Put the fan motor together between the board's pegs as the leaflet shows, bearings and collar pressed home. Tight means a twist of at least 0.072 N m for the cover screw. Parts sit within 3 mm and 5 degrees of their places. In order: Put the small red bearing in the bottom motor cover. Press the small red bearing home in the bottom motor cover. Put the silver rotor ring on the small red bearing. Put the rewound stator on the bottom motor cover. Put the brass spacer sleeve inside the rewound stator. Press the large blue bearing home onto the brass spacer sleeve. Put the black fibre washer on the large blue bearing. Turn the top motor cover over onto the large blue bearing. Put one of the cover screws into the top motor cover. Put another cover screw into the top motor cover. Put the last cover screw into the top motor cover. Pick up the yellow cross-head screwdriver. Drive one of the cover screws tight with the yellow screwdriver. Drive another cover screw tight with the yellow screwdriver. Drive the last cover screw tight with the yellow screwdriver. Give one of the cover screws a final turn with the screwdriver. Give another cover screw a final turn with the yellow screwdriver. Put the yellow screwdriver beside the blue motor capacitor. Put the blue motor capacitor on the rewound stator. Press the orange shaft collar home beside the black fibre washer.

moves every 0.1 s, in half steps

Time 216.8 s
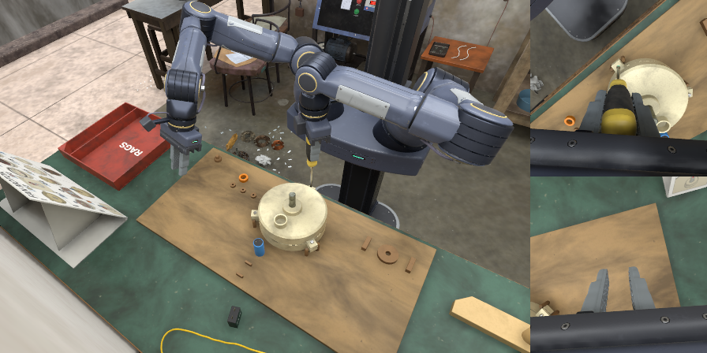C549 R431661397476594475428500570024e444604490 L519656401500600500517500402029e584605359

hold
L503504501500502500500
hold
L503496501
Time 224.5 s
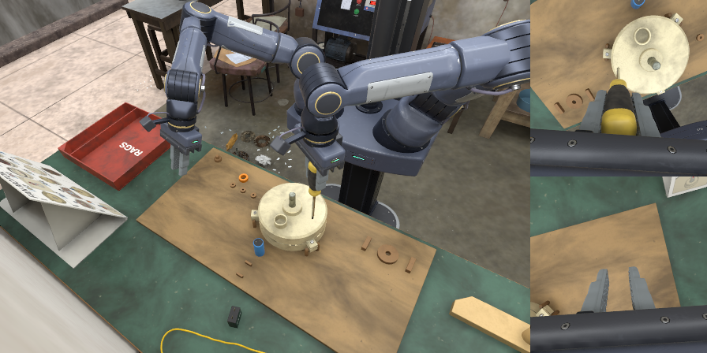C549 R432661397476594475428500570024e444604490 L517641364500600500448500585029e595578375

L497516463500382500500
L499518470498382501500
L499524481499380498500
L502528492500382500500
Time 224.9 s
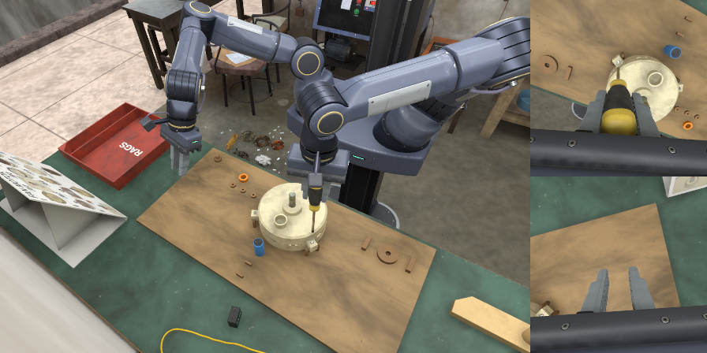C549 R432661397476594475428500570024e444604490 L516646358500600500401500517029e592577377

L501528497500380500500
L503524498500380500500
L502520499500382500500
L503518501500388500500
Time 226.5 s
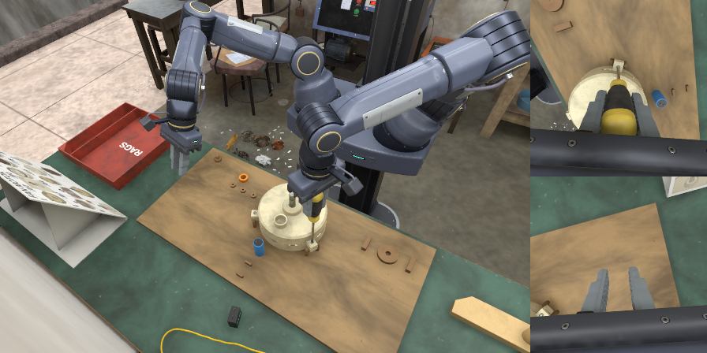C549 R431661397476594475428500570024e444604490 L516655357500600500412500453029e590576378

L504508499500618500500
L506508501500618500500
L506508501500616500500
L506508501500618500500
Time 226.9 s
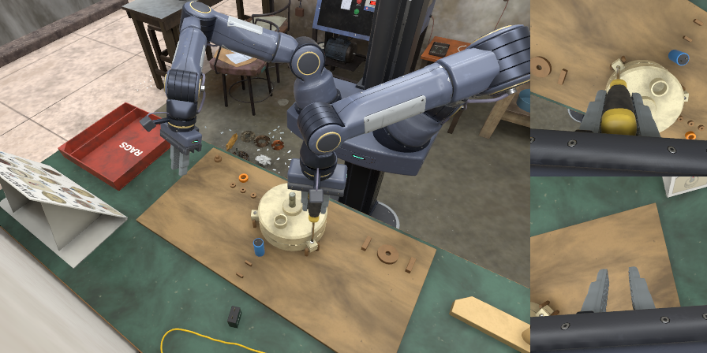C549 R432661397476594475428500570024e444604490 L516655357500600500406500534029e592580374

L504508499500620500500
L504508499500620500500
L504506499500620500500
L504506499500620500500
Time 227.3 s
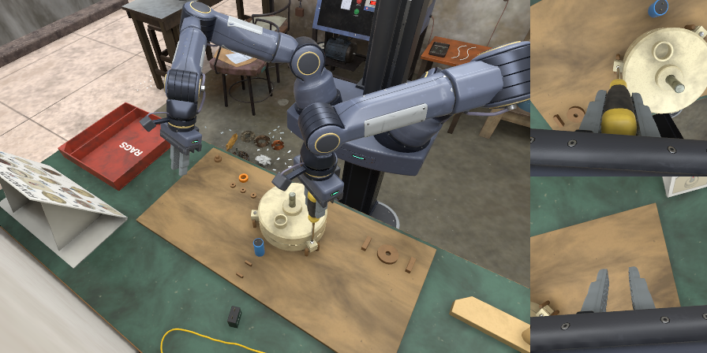C549 R432661397476594475428500570024e444604490 L517655357500600500462500593029e593584370

L504506499500620500500
L504506499500620500500
L504506499500620500500
L504506499500616500500
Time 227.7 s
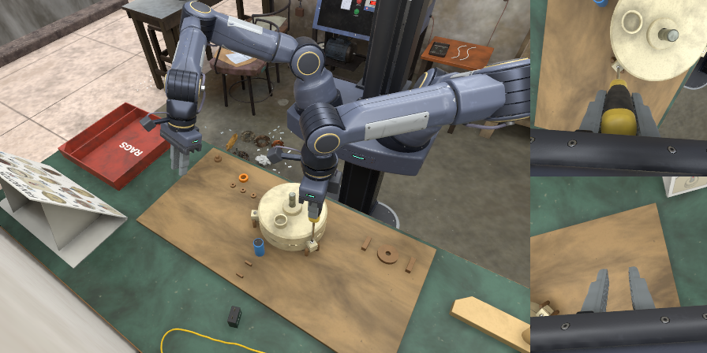C549 R432661397476594475428500570024e444604490 L517655357500600500545500589029e595589366

L502506499500616500500e501536477
L502506499500618500500
L502506499500620500500
L502506499500620500500
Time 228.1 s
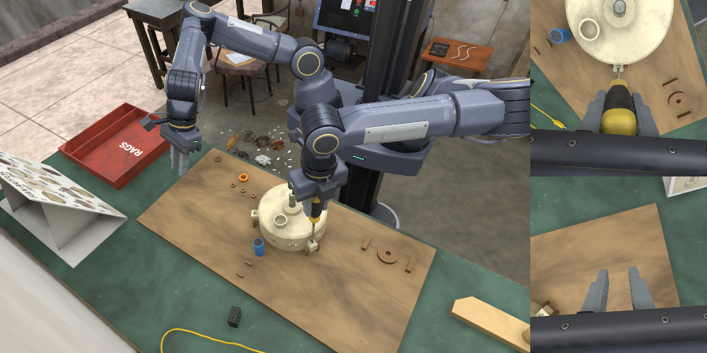C549 R432661397476594475428500570024e444605490 L517655357500600500593500537029e595595362

L502506499500618500500
L502506499500616500500
L503506501500616500500
L503506501500610500500
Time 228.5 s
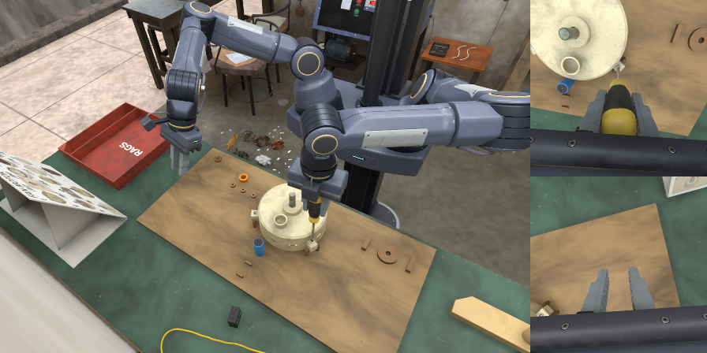C549 R432661397476594475428500570024e444605490 L517655357500600500584500446029e595600359

L503506501500570500500
L503506501500528500500
hold
hold
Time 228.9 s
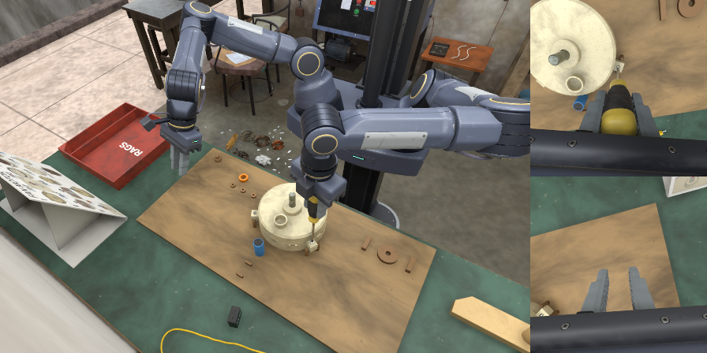C549 R432661397476594475428500570024e444605490 L517655357499600500564500423029e595601358

L503498501
L503490501502492499500
L503490501502452499500
L504492502499406498500e497484507
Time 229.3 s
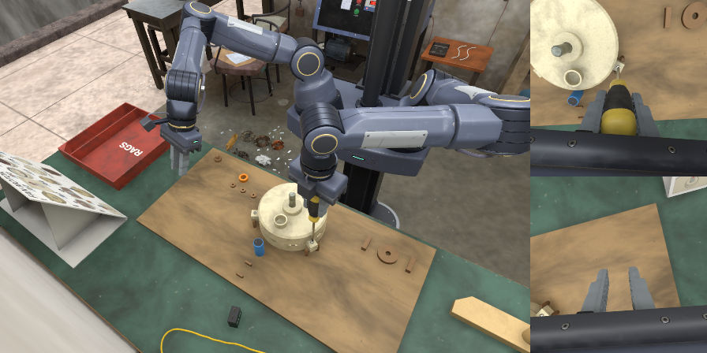C549 R432661397476594475428500570024e444605490 L517654356500600501580500439029e595600359

L504496502497382499500
L504498502498380501500
L504498502501378502500
L503498501501376502500
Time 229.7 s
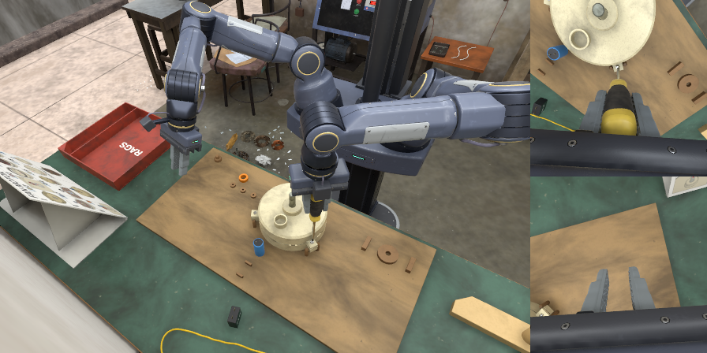C549 R432661397476594475428500570024e444604490 L517654357500600500598500522029e595595362

L501498502500378500500
L502498503500376500500
L502498503500378500500
L504498502500378500500
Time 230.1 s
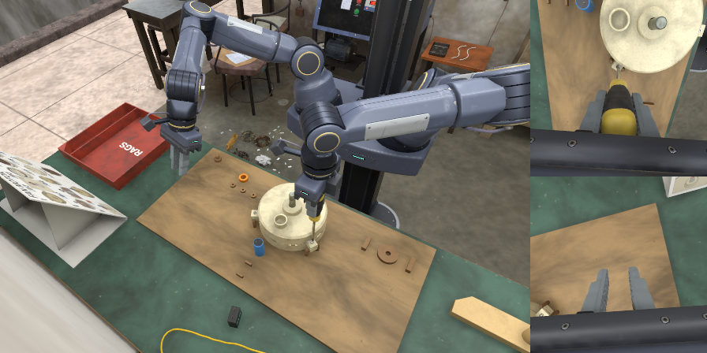C549 R432661397476594475428500570024e444604490 L517654357500600501545499589029e595590365

L501498502498376501500
L501498502498378501500
L501498502500380500500
L501498502500376500500
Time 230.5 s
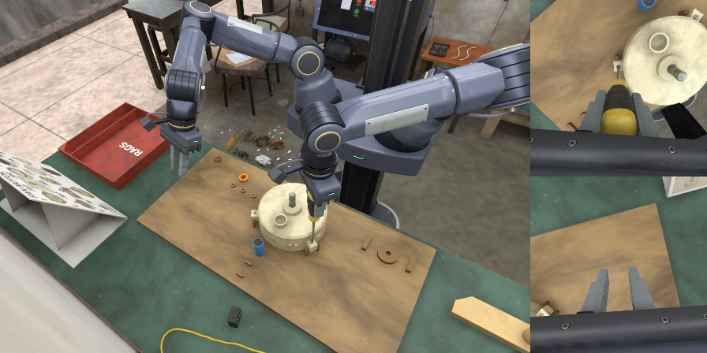C549 R432661397476594475428500570024e444604490 L517654357500600500470500595029e594584370

L501498502500378500500
L501496502500378500500
L501498502500380500500
L500498500500376500500
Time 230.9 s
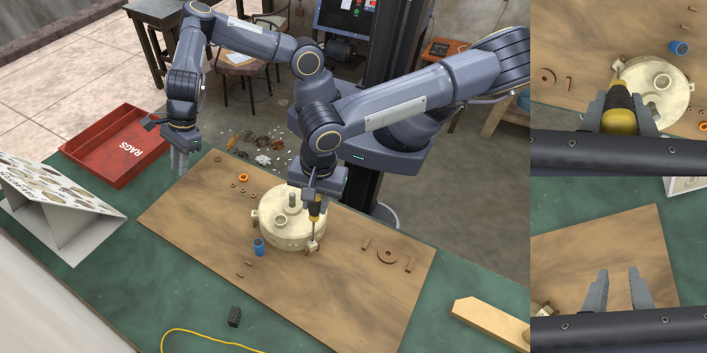C549 R432661397476594475428500570024e444604490 L516654357500600500404500527029e592580374

L501498502500376500500
L503498501500378500500
L503498501500376500500
L503500501500386500500
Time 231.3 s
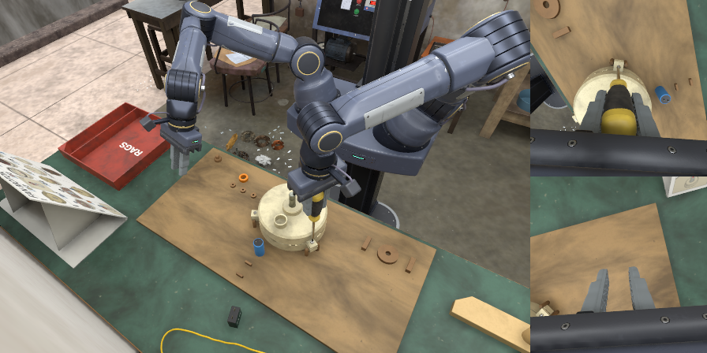C549 R432661397476594475428500570024e444604490 L516654357500600500418500443029e590576379

L502504499500426500500
L503510501500480500500
L503510501500544500500
L504506502500594500500e508522476
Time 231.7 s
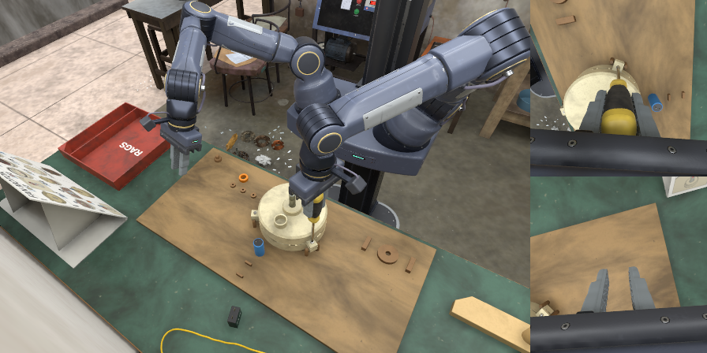C549 R432661397476594475428500570024e444604490 L516655357500600500417500444029e589575379

L504506502500618500500
L504506502500622500500
L504506502500624500500
L506506501500624500500
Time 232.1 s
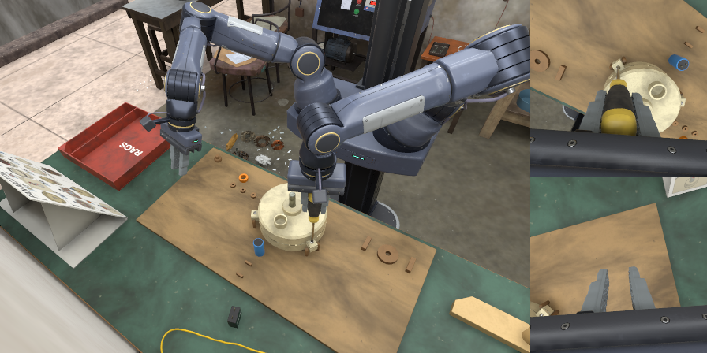C549 R432661397476594475428500570024e444605490 L516655357500600500403500526029e591579375

L504506499500624500500
L504506499500628500500
L504506499500626500500
L504506499500624500500
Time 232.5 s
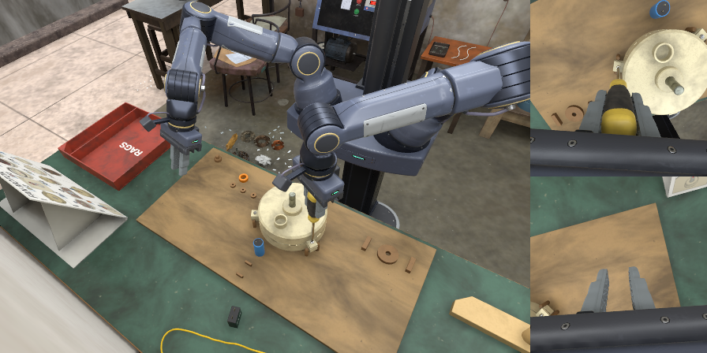C549 R432661397476594475428500570024e444605490 L517655357500600500450500587029e593584370

L504506499500624500500
L504506499500624500500
L504506499500626500500
L504506499500624500500
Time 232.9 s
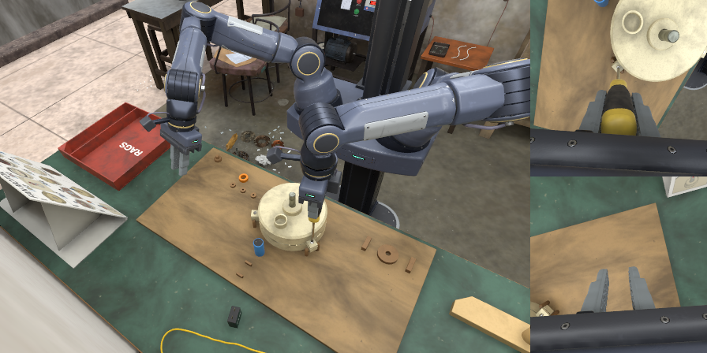C549 R432661397476594475428500570024e444605490 L517655357500600500545500590029e594588366

L503506498500624500500
L503506498502626499500
L503506498502626499500
L504506499500624500500e501538477
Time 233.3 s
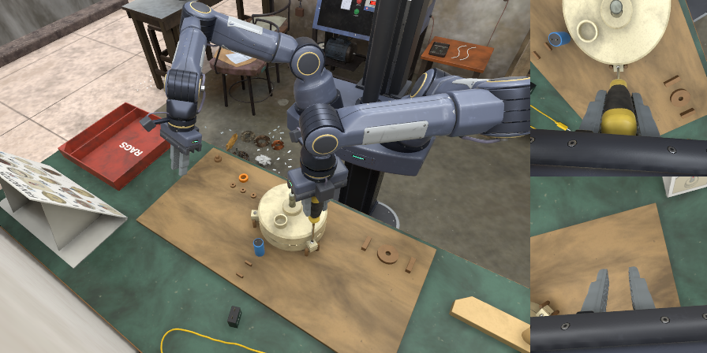C549 R431661397476594475428500570024e444605490 L517655357500600500598500522029e595594363

L503506501500624500500
L502506499500622500500
L502506499502624499500
L503506501500616500500
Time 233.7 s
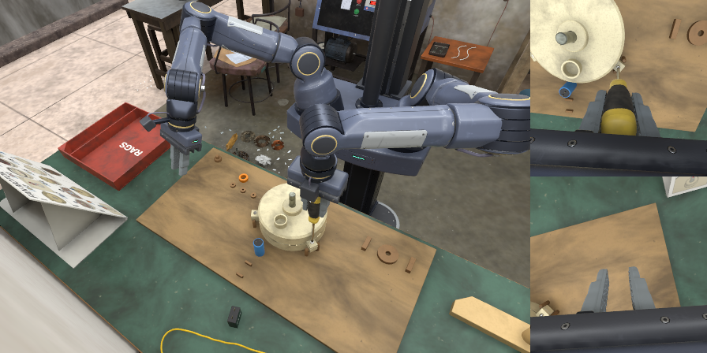C549 R432661397476594475428500570024e444605490 L516655357500600500579500439029e595600359

L503506501500576500500
L503506501500530500500
hold
hold
L504496499
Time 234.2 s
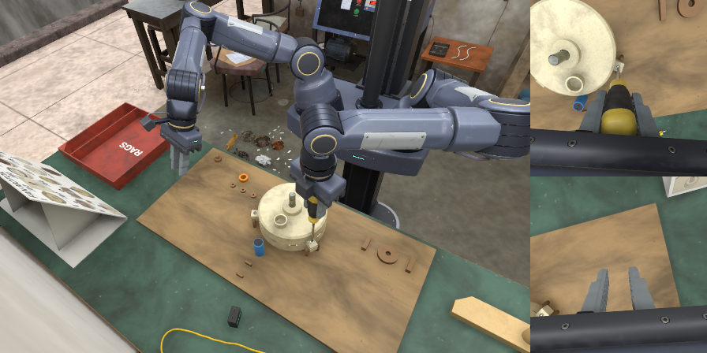C549 R432661397476594475428500570024e444605490 L516655357500600500564500423029e595602358

L504490499500492500500
L504490499500452500500
L504492502500406500500
L504496502500382500500
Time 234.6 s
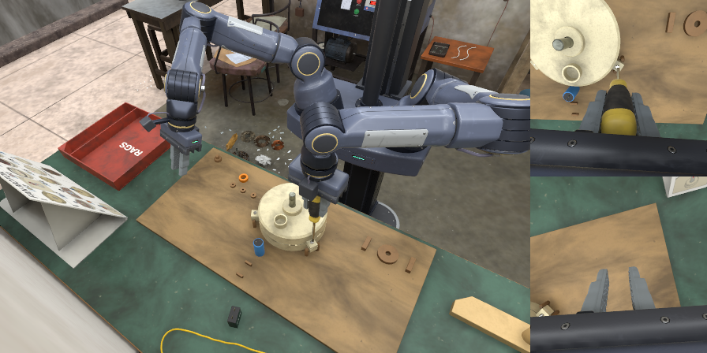C549 R432661397476594475428500570024e444605490 L517654356500600500586500448029e595599360

L502498503500380500500
L501498502500380500500e498482511
L504498502500378500500
L504498502500378500500
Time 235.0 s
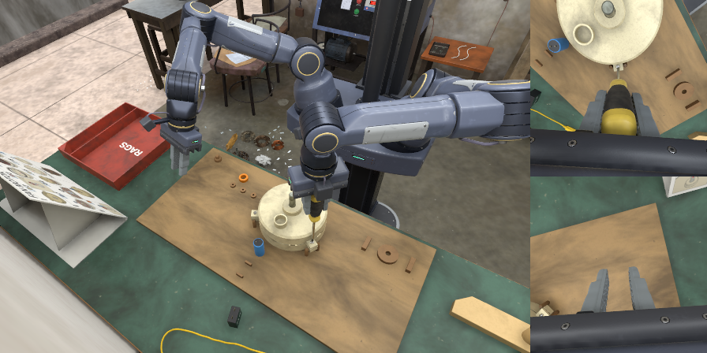C549 R432661397476594475428500570024e444605490 L517654357500600500594499533029e595594362

L502498503498378501500
L501498502498378501500
L502498503500376500500
L501498502500380500500
